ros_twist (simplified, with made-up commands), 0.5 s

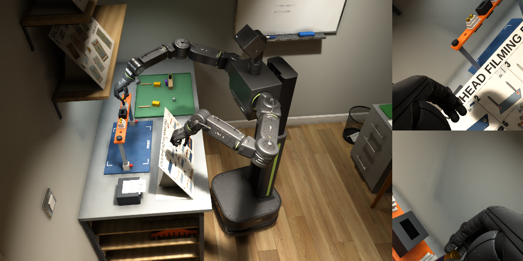R 714 -221 313, 3 0 -100, 100 -1 3, 5, tips 12 29 104, 20 46 105, 5 48 105, -9 36 47, -18 35 43. L 511 218 319, 0 1 -100, -90 43 0, 23, tips 12 -21 105, 20 -57 106, 6 -57 106, -8 -34 55, -18 -33 50. Base. Camera 744 1220 1386, -21 -69 -69, -95 31 -2

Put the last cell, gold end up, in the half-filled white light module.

right_twist: {linear: {x: -0.001, y: 0.000, z: -0.007}, angular: {x: 0.00, y: 0.00, z: 0.00}}
right_gripper: {position: 0.000}
right_thumb: {thumb_x: 0.000, thumb_y: 0.000, thumb_z: 0.000}
right_index: {index_x: 0.000, index_y: 0.000, index_z: 0.000}
right_middle: {middle_x: 0.000, middle_y: 0.000, middle_z: 0.000}
right_ring: {ring_x: 0.000, ring_y: 0.000, ring_z: 0.000}
right_little: {little_x: 0.000, little_y: 0.000, little_z: 0.000}
left_twist: {linear: {x: 0.000, y: 0.000, z: 0.000}, angular: {x: 0.00, y: 0.00, z: 0.00}}
left_gripper: {position: 0.024}
left_thumb: {thumb_x: 0.000, thumb_y: 0.000, thumb_z: 0.000}
left_index: {index_x: 0.000, index_y: 0.000, index_z: 0.000}
left_middle: {middle_x: 0.000, middle_y: 0.000, middle_z: 0.000}
left_ring: {ring_x: 0.000, ring_y: 0.000, ring_z: 0.000}
left_little: {little_x: 0.000, little_y: 0.000, little_z: 0.000}
cmd_vel: {linear: {x: 0.000, y: 0.000}, angular: {z: 0.000}}
